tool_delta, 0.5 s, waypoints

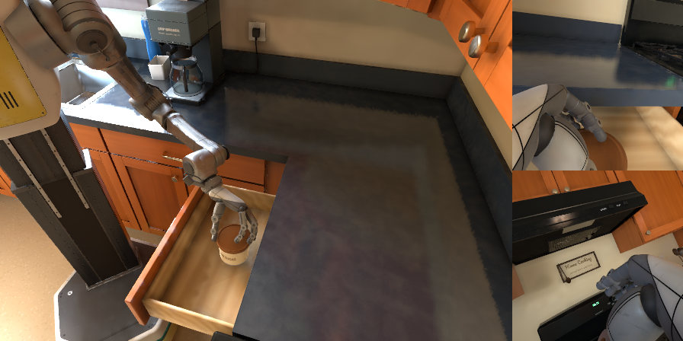R -294 252 73, 92 34 22, 35 -41 -84, 104, tips 9 -10 133, 25 112 135, 7 113 135, -11 113 131. L -63 696 480, -2 74 -68, -99 10 14, 69, tips 10 -1 135, 24 -70 133, 9 -102 136, -11 -110 131. Camera 1568, 1 67 74, 100 -1 0

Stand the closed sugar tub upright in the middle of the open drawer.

R500500500500500500500 L476503527500500500485t490469499i500500500m498523497r501507501
